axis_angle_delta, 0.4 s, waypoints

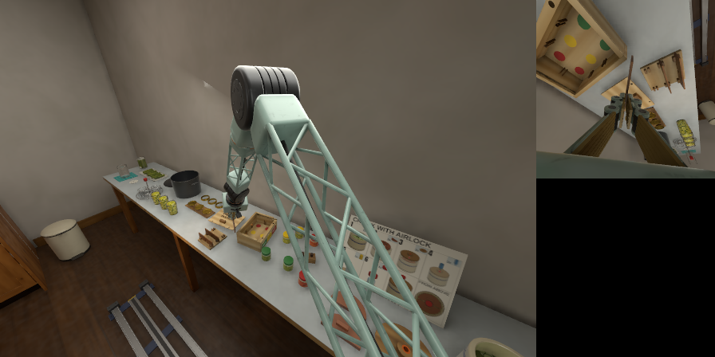R 920 419 156, 51 21 -83, -29 95 6, 3. Base. Head 0 27. Camera 72 210 830, 89 0 -45, 0 -100 0

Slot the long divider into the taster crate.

position: -0.3 -8.3 -0.3; rotation: -0.10 0.10 -0.99 27.5; gripper: 0.0
base: 0.0 0.0 0.0
head: 0.0 -0.1
